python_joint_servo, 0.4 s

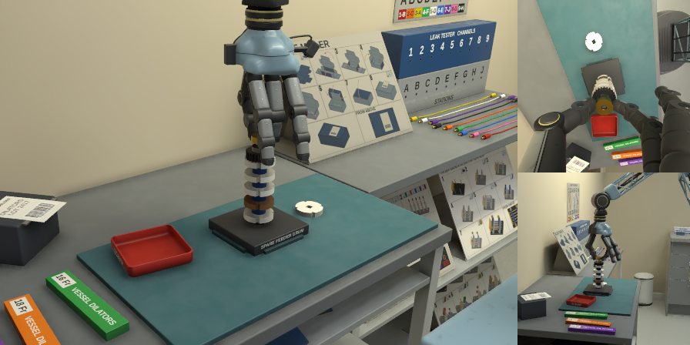R joints 36 24 49 111 -22 55 -140, 637 37 198, 0 0 -100, -96 29 0, 25, tips 0 -24 175, 30 95 176, 0 24 178, -30 94 176. Torso joints 502. Camera -60 639 505, 70 -60 -38, -65 -76 2
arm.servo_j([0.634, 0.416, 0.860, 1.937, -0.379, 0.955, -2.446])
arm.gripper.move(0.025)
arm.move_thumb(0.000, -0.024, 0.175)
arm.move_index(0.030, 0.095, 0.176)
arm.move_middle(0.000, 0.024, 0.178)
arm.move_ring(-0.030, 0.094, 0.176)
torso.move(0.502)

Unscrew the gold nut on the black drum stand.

arm.servo_j([0.631, 0.413, 0.853, 1.934, -0.373, 0.959, -2.426])
arm.gripper.move(0.026)
arm.move_thumb(0.000, -0.025, 0.175)
arm.move_index(0.030, 0.096, 0.176)
arm.move_middle(0.000, 0.025, 0.178)
arm.move_ring(-0.030, 0.095, 0.176)
